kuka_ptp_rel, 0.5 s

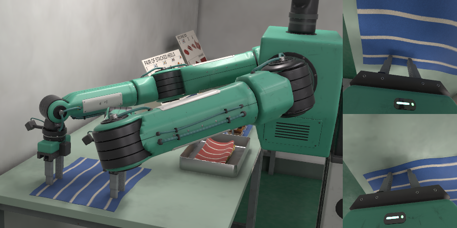R joints 73 -13 -79 35 -111 83 52, 705 121 14, 0 2 -100, -8 -100 -2, 43. L joints 72 38 -93 111 -108 82 -110, 503 138 14, 0 0 -100, -6 -100 0, 43. Torso joints 622. Base. Camera 80 1418 614, 21 -94 -26, -97 -23 6

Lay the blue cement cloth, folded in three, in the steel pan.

R: PTP_REL {A1 -0.08, A2 0.05, A3 -0.04, A4 -0.03, A5 -0.01, A6 -0.09, A7 -0.06}
